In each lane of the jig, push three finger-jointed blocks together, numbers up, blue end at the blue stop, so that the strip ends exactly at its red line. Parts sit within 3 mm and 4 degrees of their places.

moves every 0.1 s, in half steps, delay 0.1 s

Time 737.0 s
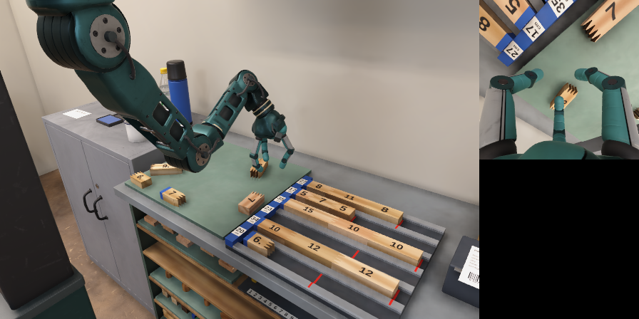C528 R512624489500600499406500533058t500462652i532519653m468519652e463584443

R467520575
R474528552
R484524529503502500500
R493512510
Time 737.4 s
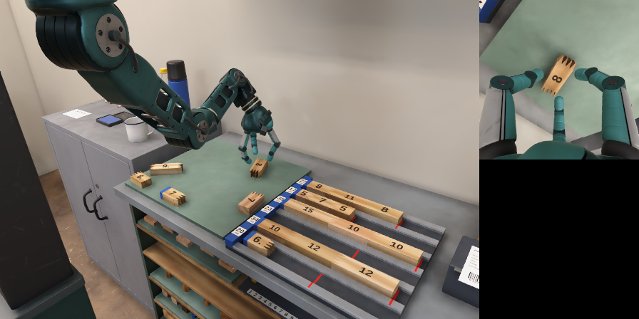C528 R505628503500600499406500534058t500462652i532519653m468519652e462579450

hold
R501500499
hold
R500506500500498500500t500498500i501501500m499501500
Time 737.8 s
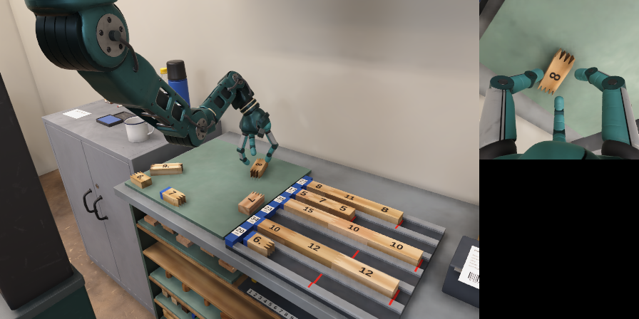C528 R505629504500600500406500535058t500462652i532519653m468519652e462579450

R500514500
R499522499500498500500t500499500
R500526500
R500526500
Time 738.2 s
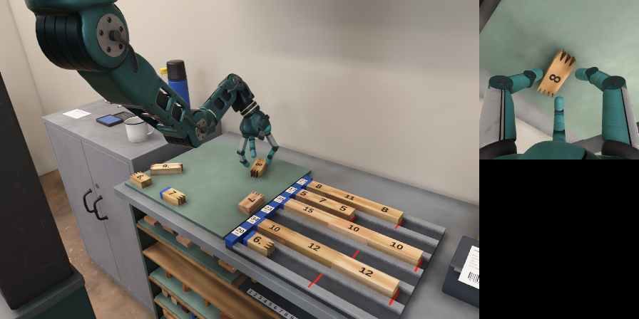C528 R505632504500600500406500534061t500461652i533519653m467519652e461580450

R500520500
R500512500
hold
hold
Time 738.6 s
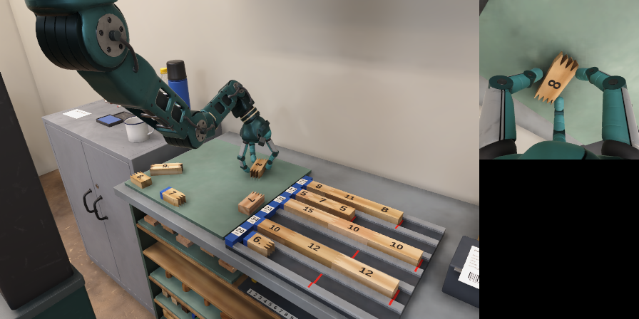C528 R505636504500600500406500534061t500461652i533519653m467519652e461580450

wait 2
Rt500503500i497499500m502499500
Rt500508500i493496500m507496500
Rt500503500i499499500m501499500
Rt500504499i494497499m506496499
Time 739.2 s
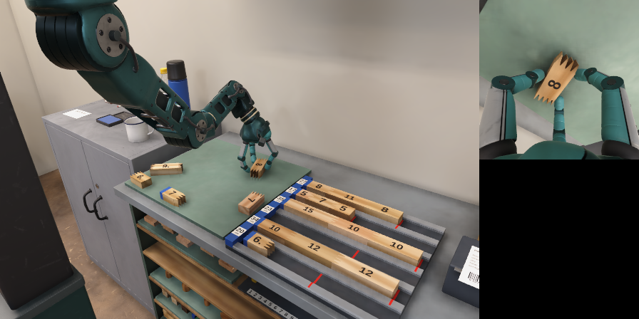C528 R505636504500600500406500534052t500466653i530517653m470517652e461580450

Rt500507498i490494497m510494497
Rt500510497i488493496m512493496
R500494500
R503468503503500500500t500510497i492495497m508495497
